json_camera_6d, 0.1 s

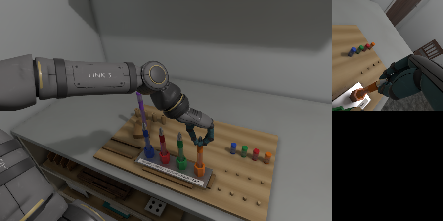R 88 81 550, 9 80 59, 97 7 -25, 1, tips 11 31 104, 20 50 105, 5 40 103. Base. Camera 1354, -9 -80 -59
{"arm": {"position": [0.088, 0.081, 0.550], "rotation": [0.238, -0.596, 0.767, 0.967, 0.071, -0.245], "gripper": 0.001, "thumb": [0.011, 0.031, 0.104], "index": [0.020, 0.050, 0.105], "middle": [0.005, 0.040, 0.103]}, "base": [0.000, 0.000, 0.000]}

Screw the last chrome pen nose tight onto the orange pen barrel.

{"arm": {"position": [0.087, 0.081, 0.551], "rotation": [0.705, -0.473, 0.528, 0.703, 0.366, -0.610], "gripper": 0.000, "thumb": [0.017, 0.040, 0.101], "index": [0.019, 0.042, 0.102], "middle": [0.005, 0.040, 0.103]}, "base": [0.000, 0.000, 0.000]}
